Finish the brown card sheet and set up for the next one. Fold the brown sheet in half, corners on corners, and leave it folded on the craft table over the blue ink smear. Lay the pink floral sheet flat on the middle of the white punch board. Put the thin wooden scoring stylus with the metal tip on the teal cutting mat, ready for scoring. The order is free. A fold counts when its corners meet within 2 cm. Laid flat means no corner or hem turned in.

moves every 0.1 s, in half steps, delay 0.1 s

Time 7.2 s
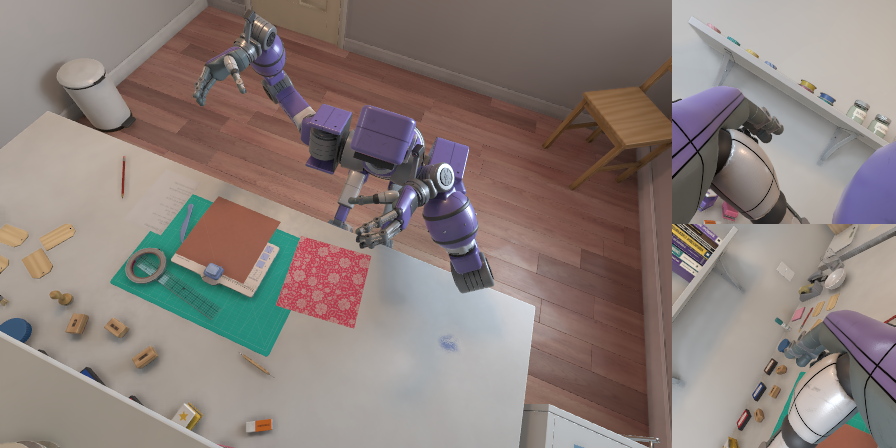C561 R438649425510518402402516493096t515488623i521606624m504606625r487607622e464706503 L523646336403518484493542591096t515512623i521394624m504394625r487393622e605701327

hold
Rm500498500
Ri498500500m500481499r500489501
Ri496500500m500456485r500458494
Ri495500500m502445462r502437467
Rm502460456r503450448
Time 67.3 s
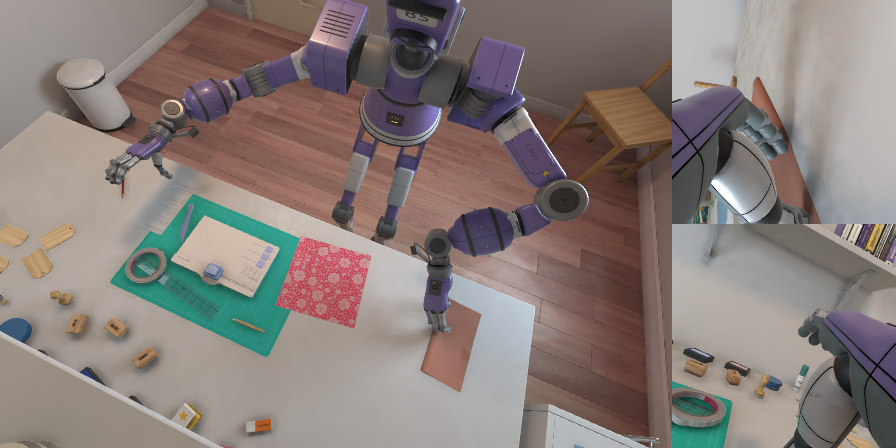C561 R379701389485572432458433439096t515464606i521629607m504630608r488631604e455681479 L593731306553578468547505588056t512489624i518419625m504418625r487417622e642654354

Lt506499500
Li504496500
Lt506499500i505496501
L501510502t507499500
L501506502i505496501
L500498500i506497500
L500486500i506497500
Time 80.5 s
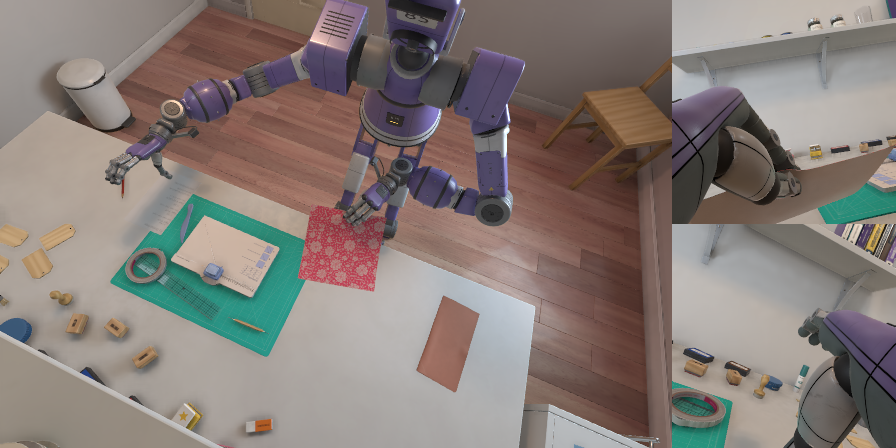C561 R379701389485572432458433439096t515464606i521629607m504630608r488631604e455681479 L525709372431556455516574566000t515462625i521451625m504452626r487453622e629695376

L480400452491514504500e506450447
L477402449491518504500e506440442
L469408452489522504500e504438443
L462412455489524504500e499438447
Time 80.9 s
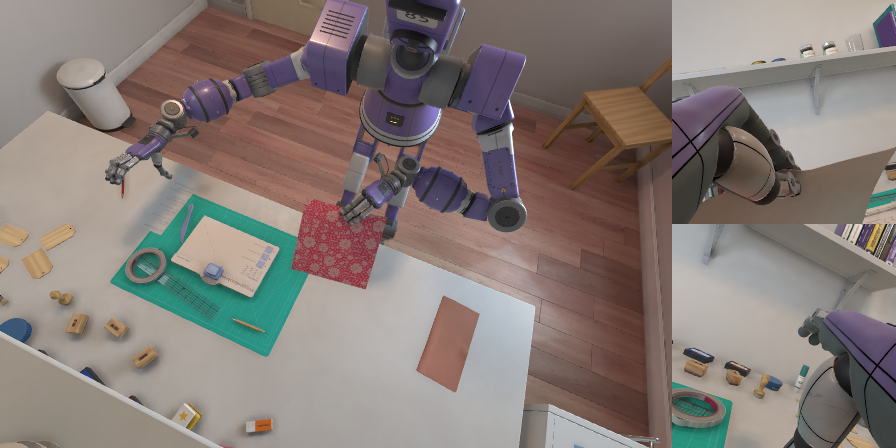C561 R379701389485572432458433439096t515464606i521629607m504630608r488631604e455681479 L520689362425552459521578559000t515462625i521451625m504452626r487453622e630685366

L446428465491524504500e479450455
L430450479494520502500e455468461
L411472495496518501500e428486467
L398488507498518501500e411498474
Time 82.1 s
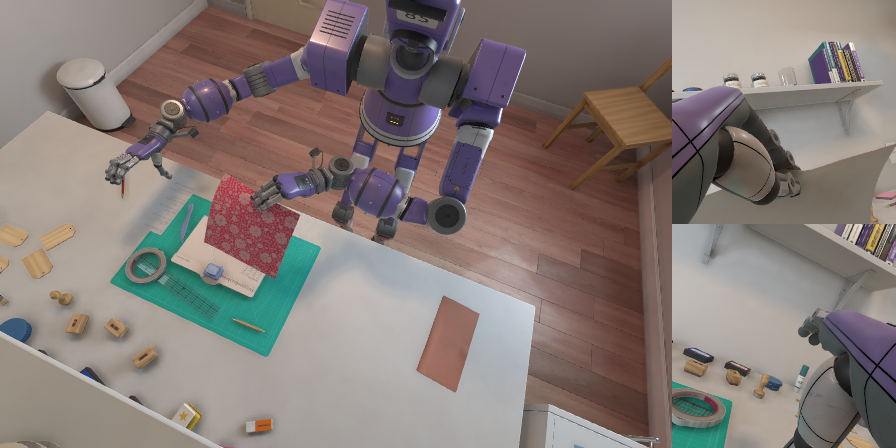C561 R379701389485572432458433439096t515464606i521629607m504630608r488631604e455681479 L462675363416547474531582548000t515462625i521451625m504452626r487453622e582677356

L427526528498488501500e422514553
L448542532500490500500e441520552
L473556536500492500500e467534553
L491568538502492499500e488552558
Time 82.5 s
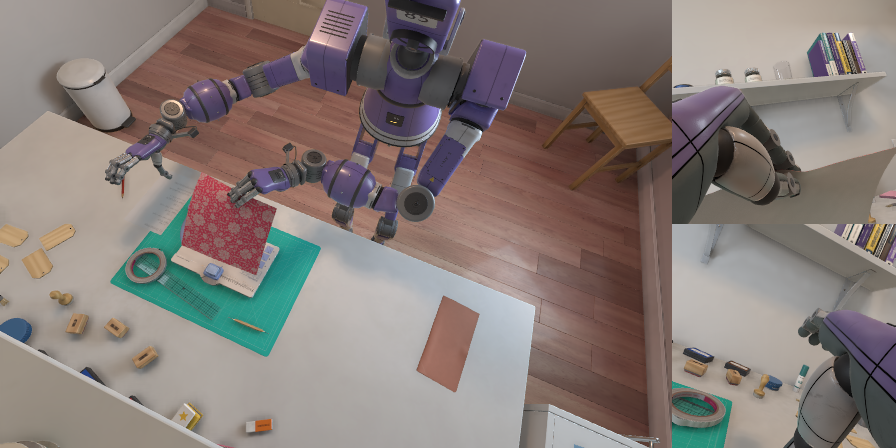C561 R379701389485572432458433439096t515464606i521629607m504630608r488631604e455681479 L448681368418547467527583549000t515462625i521451625m504452626r487453622e565679366

L504572539504494499500e500552556
L509570541506496498500e508550555
L514568542507498495500e515548552
L516568541509500495500
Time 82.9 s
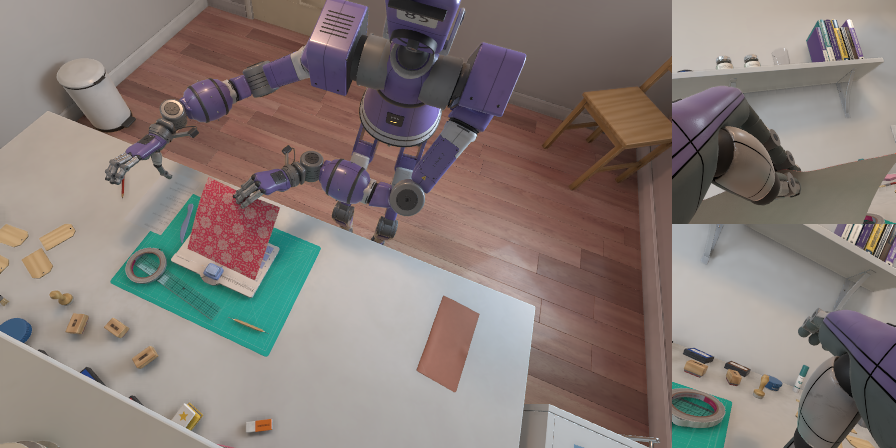C561 R379701389485572432458433439096t515464606i521629607m504630608r488631604e455681479 L449695376420549466526581552000t515462625i521451625m504452626r487453622e564689377

L516562537509500495500
L515562535511500496500e518536547
L514562531511500496500
L512558527509500495500
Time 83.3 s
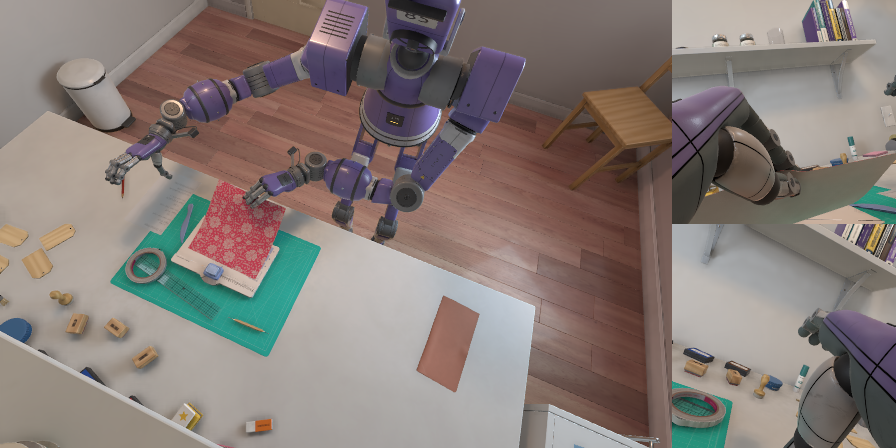C561 R379701389485572432458433439096t515464606i521629607m504630608r488631604e455681479 L452708384421554469529576558000t515462625i521451625m504452626r487453622e567697386

L509550524507500495500
L507542519507500497500e508516527
L505528513e510514526
L505520509e508512521
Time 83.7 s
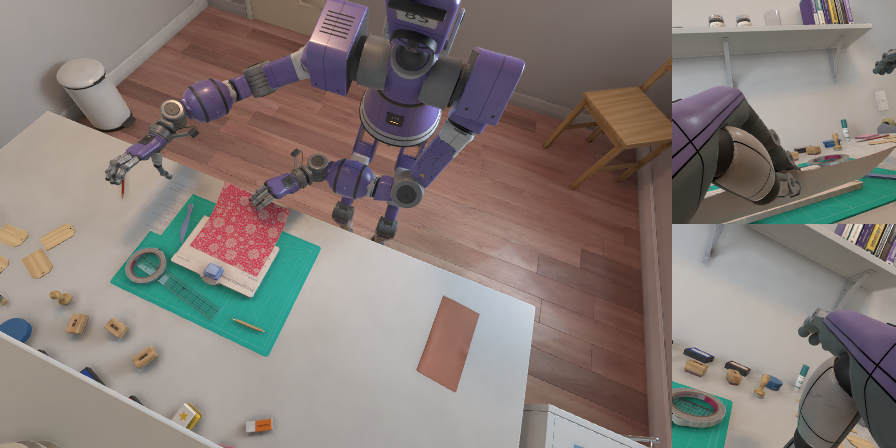C561 R379701389485572432458433439096t515464606i521629607m504630608r488631604e455681479 L454718389423557472531572562000t515462625i521451625m504451626r487453622e570701392

L501510504502500499500e504506511
L500504500
hold
hold
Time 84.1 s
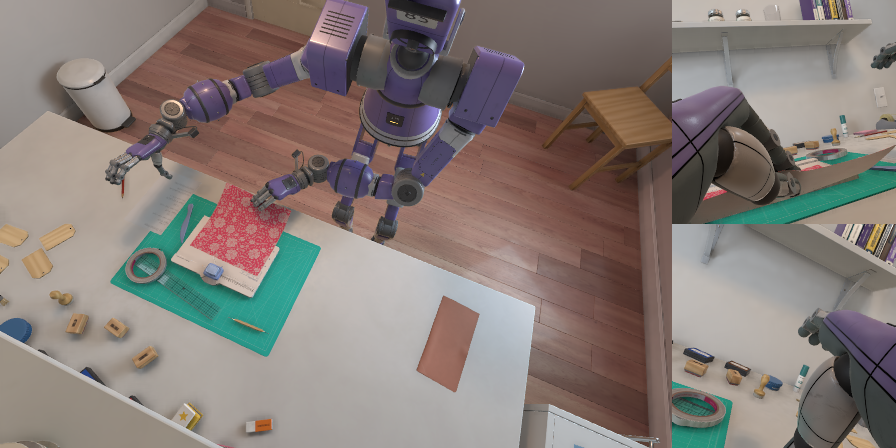C561 R379701389485572432458433439096t515464606i521629607m504630608r488631604e455681479 L454720390423558472531572562000t515462625i521451625m504452626r487453622e571703395

hold
L499500496
L497502493
L495504487499498498500
L492504484
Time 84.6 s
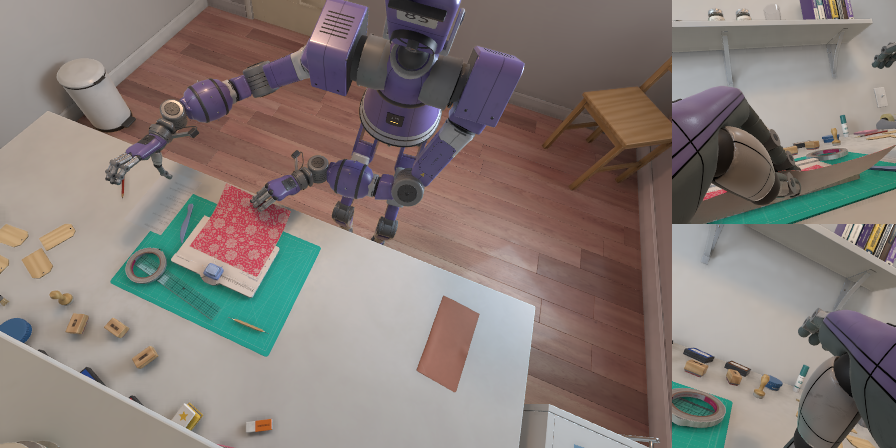C561 R379701389485572432458433439096t515464606i521629607m504630608r488631604e455681479 L454720389423558472531572562000t515462625i521451625m504452626r487453622e571702395

L490504478
L489506476
L491506476498500501500
L493504481
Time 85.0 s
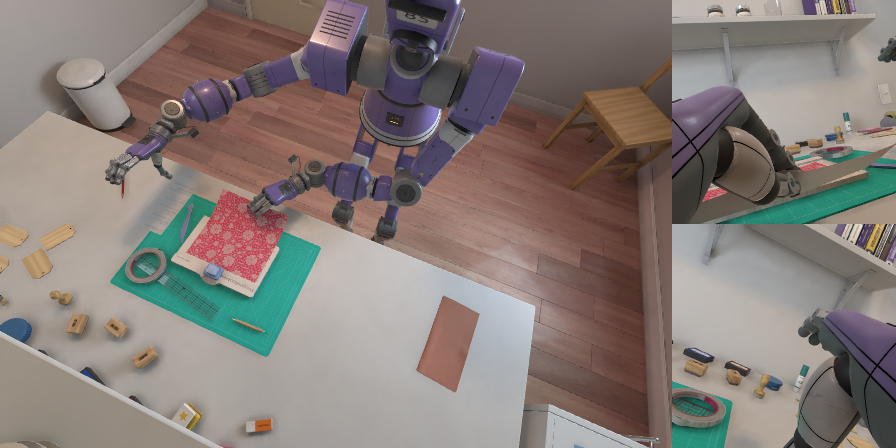C561 R379701389485572432458433439096t515464606i521629607m504630608r488631604e455681479 L452721384424558472531572562000t515462625i521451625m504452626r487453622e569701394

L495502487
L495502493
hold
L499500498
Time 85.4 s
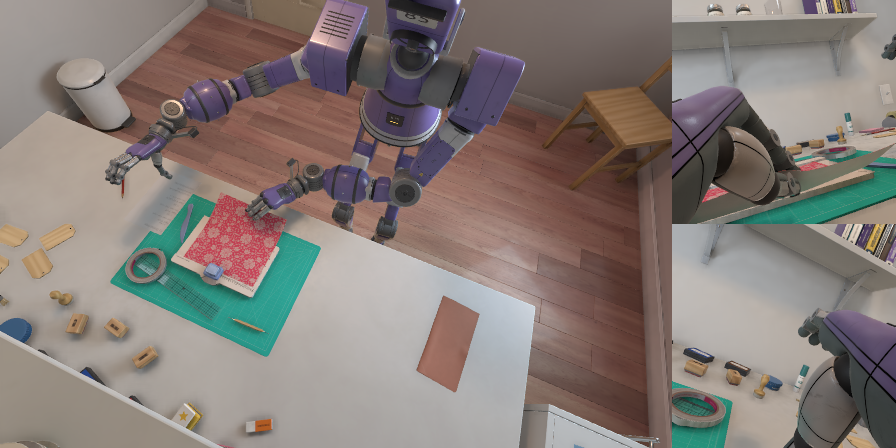C561 R379701389485572432458433439096t515464606i521629607m504630608r488631604e455681479 L451722382424558471531572562000t515462625i521451625m504452626r487453622e568701393

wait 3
Lt501486495i499507497m500505497
Lt501497498i500496501m500494500r499490502
Lt500515500i501478502m500479501r498477502
Lt501526499i501465501m500468500r499467500
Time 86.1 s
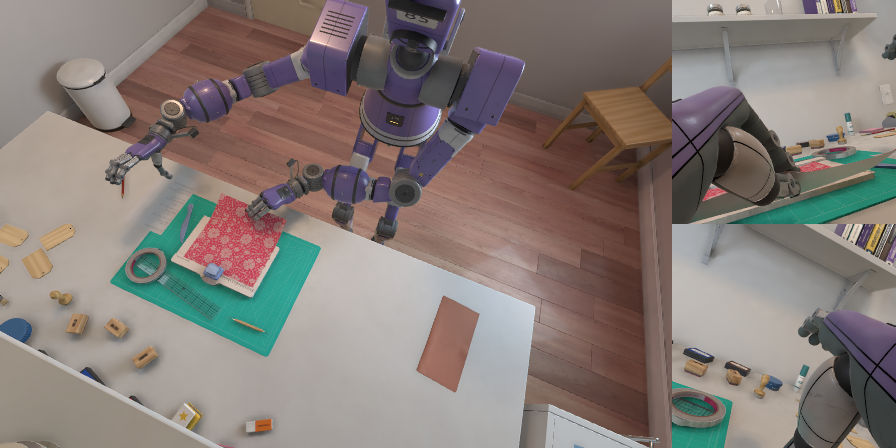C561 R379701389485572432458433439096t515464606i521629607m504630608r488631604e455681479 L451722382423558471531572562000t514463625i521452625m503450626r487451622e568700393

Lt500526500i500474500m501476500r501478499
Lt500515499i499484498m501485498r502490498
Lr501494499
Li500497499
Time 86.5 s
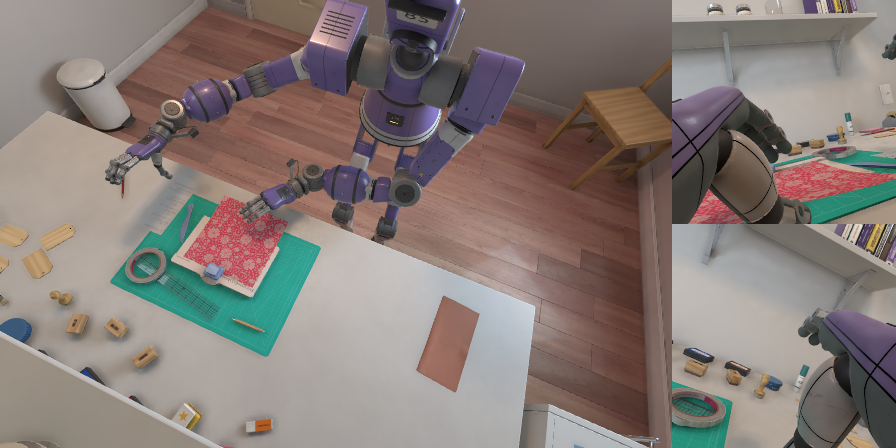C561 R379701389485572432458433439096t515464606i521629607m504630608r488631604e455681479 L451722382424558471531572562053t515488625i521420626m504420626r487421622e568700393

hold
Lm500499500
hold
L500500500502500499500
L499500498503498497500
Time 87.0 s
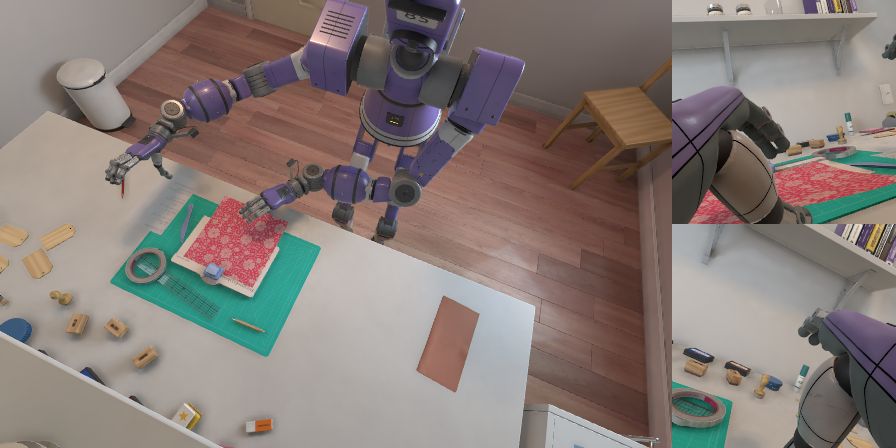C561 R379701389485572432458433439096t515464606i521629607m504630608r488631604e455681479 L451722382423558471531572562058t515490624i521417625m504417625r487417622e568700393

L496500495509498495500
L495498493512498491500
L494498489517498489500e495492491
L493498488520498486500e490486478
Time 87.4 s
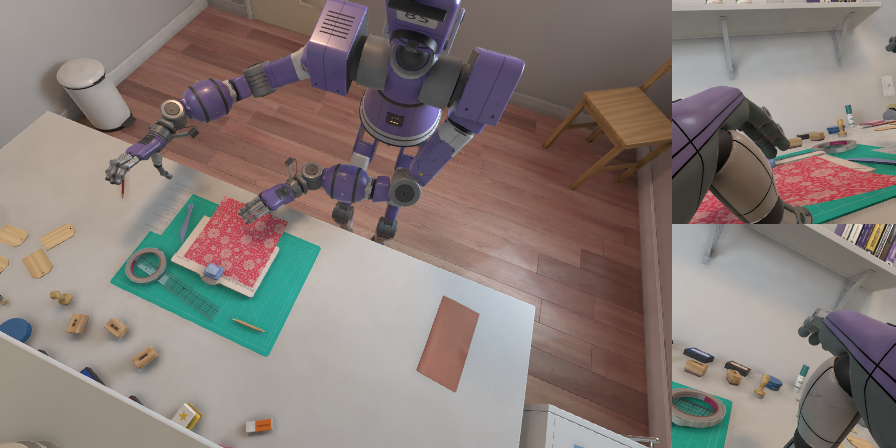C561 R379701389485572432458433439096t515464606i521629607m504630608r488631604e455681479 L451722381426562474533568566058t515490624i521417625m504417625r487417622e567700393

L491496486522498485500e484478470
L493498488524498485500e482474468
L493498488524498485500e482472468
L494500489522498483500e483478477
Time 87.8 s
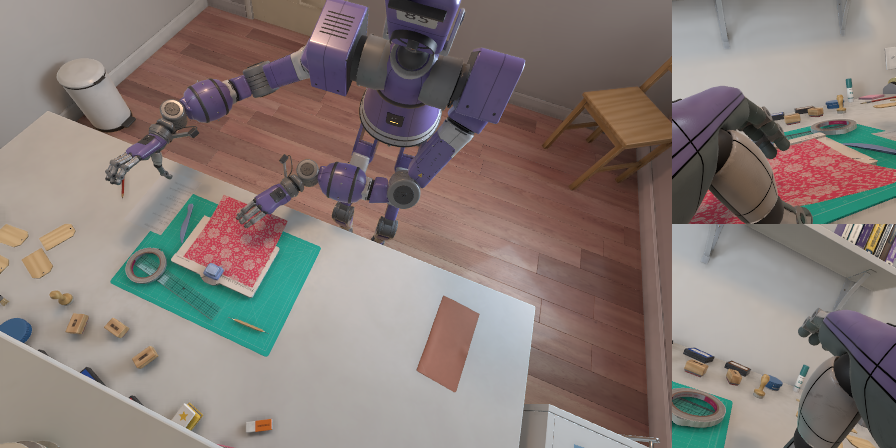C561 R379701389485572432458433439096t515464606i521629607m504630608r488631604e455681479 L449722379433572483538553576058t515490624i521417625m504417625r487417622e564696388

L497498497517498487500e485484484
L500498506512500491500
L506498517509500495500e496490491
L511498524e502494493
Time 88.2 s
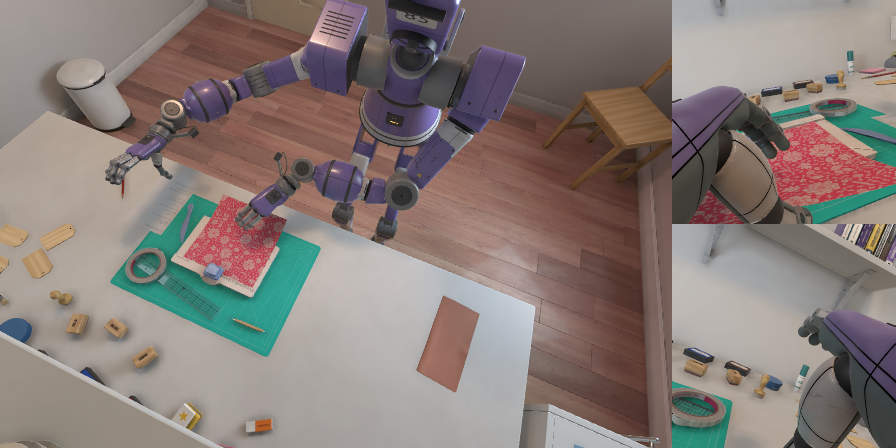C561 R379701389485572432458433439096t515464606i521629607m504630608r488631604e455681479 L449722378440580492541539582058t515490624i521417625m504417625r487417622e562693385

L516492526e507500495
L521484526t500503500i500497500m500497500r500497500e512508498
L531470525t500509500i500491500m500491500r500491500e516508492
L539456519t500514500i500486500m500486500r500486500
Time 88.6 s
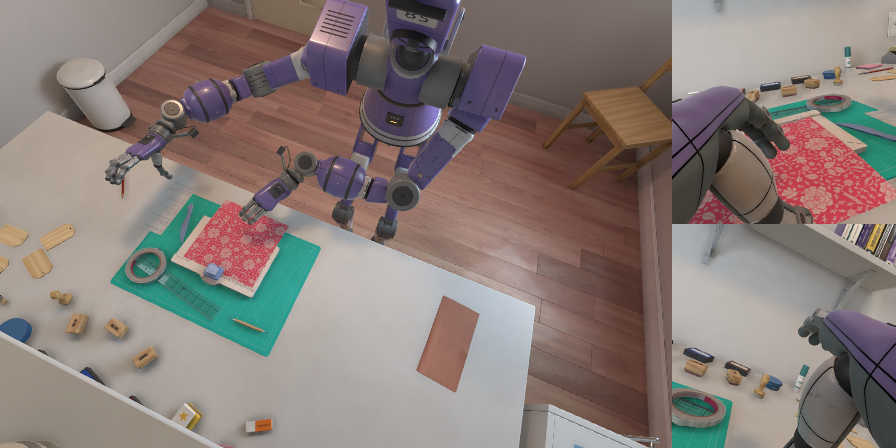C561 R379701389485572432458433439096t515464606i521629607m504630608r488631604e455681479 L452720383441580493542537583059t515490624i521416625m504416625r487416622e563693384

L550448509498500501500t500517499i500487500m500484500r500484500
L564446499495498504500t500517497i500484497m500483499r500483498
L578456486490498508500t500514496i500486496m500486497r500486497e564508465
L589468475486498509500e579508460
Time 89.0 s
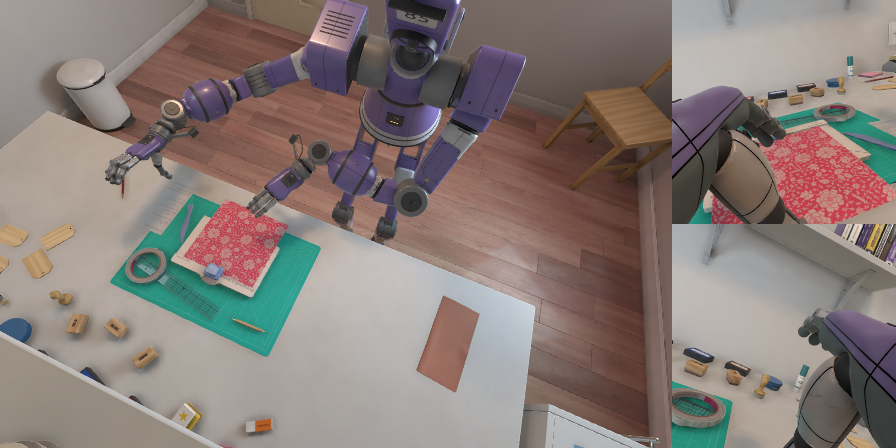C561 R379701389485572432458433439096t515464606i521629607m504630608r488631604e455681479 L462710386440579492541539583096t515509623i521399625m504397625r487397622e570695380

L598476465483498513500i500496498e595506458
L597482461483498513500e602504464
L589484464485498512500e596500470
L574488470487498511500e584496479
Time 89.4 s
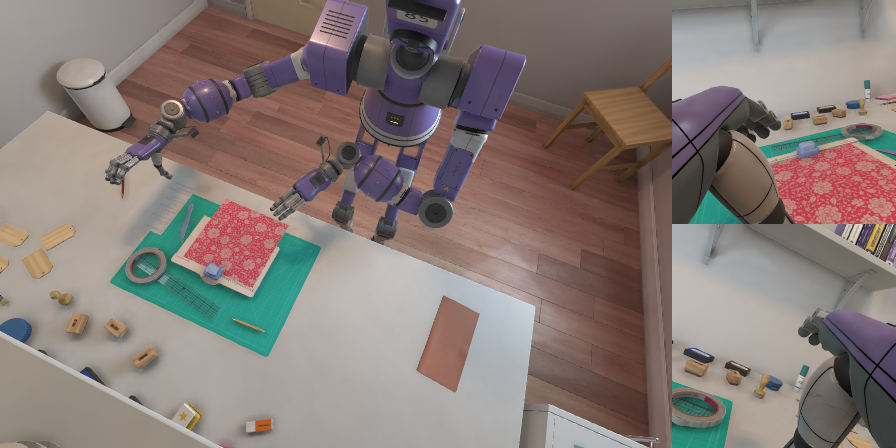C561 R379701389485572432458433439096t515464606i521629607m504630608r488631604e455681479 L481704379434573483536551578096t515517620i521389621m504389622r487388619e588696372

L554492478490500508500e561496486
L533494485493500505500e540496492
L515498494
L504500499
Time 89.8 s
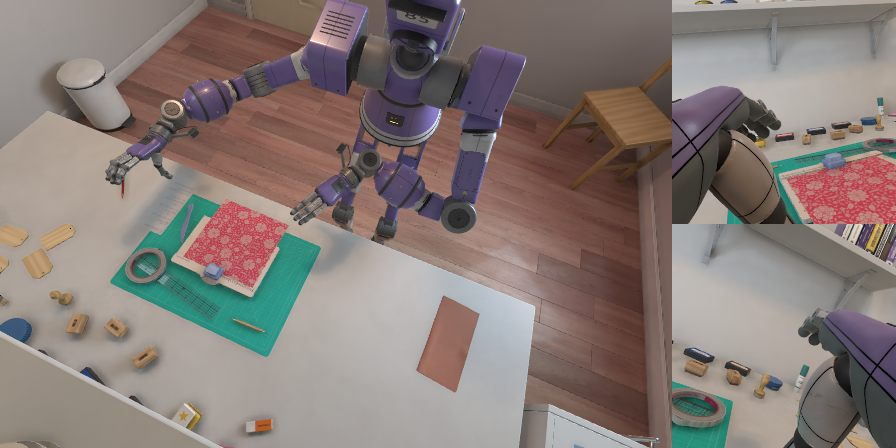C561 R379701389485572432458433439096t515464606i521629607m504630608r488631604e455681479 L493702374430568478532558575096t515517620i521389621m504389622r487388619e601695368

hold
hold
hold
hold
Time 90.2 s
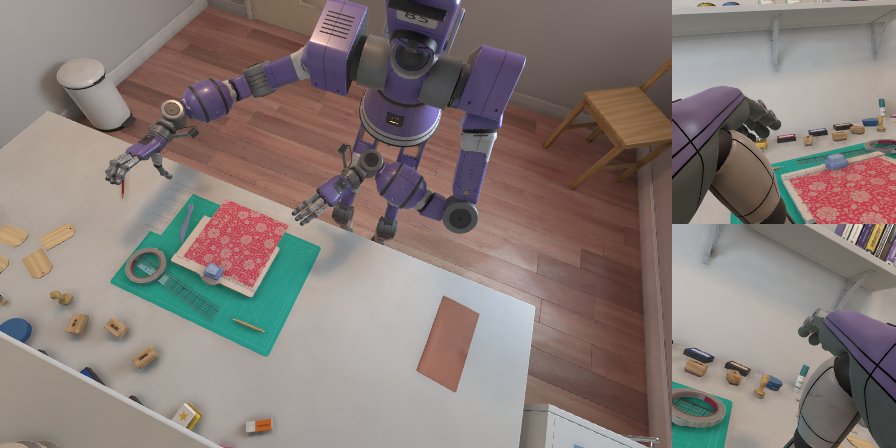C561 R379701389485572432458433439096t515464606i521629607m504630608r488631604e455681479 L493702374430567478532558574096t515517620i521389621m504389622r487388619e602695369

hold
hold
hold
hold
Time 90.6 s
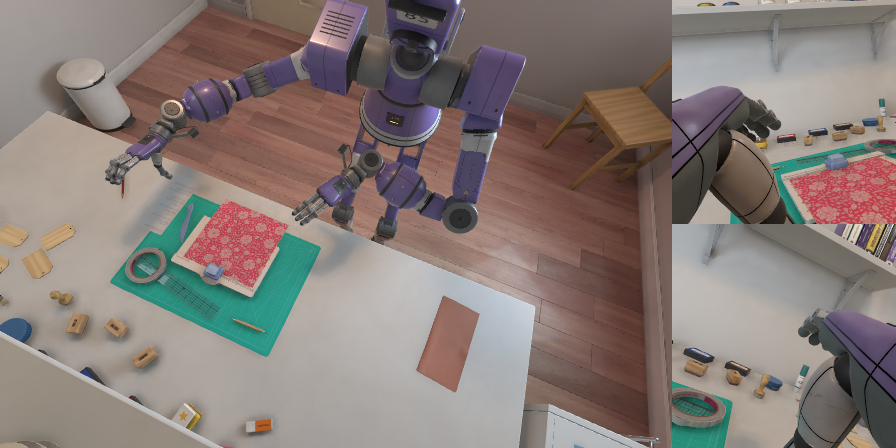C561 R379701389485572432458433439096t515464606i521629607m504630608r488631604e455681479 L493702374430567478532558574096t515517620i521389621m504389622r487388619e602695369

hold
hold
hold
hold
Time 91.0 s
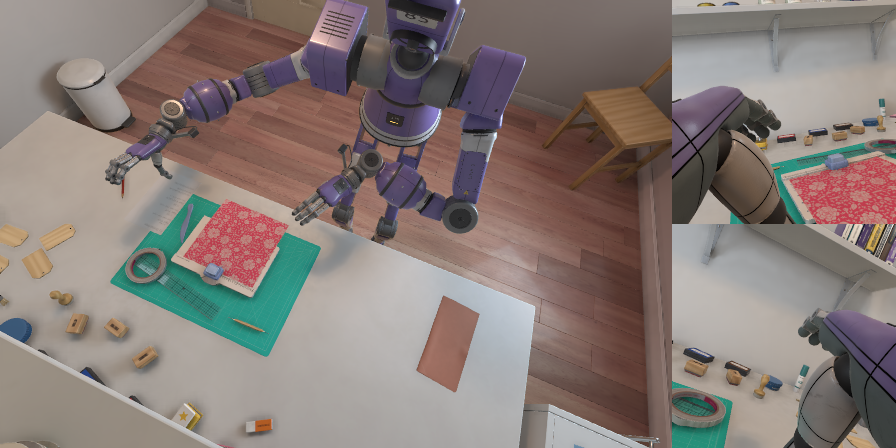C561 R379701389485572432458433439096t515464606i521629607m504630608r488631604e455681479 L493702374430567478532558574096t515517620i521389621m504389622r487388619e602695369

done
